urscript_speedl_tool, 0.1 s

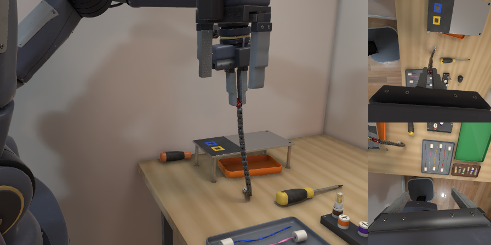R 65 68 482, 0 100 0, 51 0 -86, 110. L 116 153 694, 8 100 3, 94 -9 34, 11. Camera 410, 0 28 96, 100 1 0

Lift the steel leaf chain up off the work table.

speedl(in_tool([0.000, 0.000, 0.000, 0.00, 0.00, 0.00]), a=5) # right
rq_move(0) # right
speedl(in_tool([0.005, 0.024, -0.070, -0.16, 0.02, 0.51]), a=5) # left
rq_move(255) # left
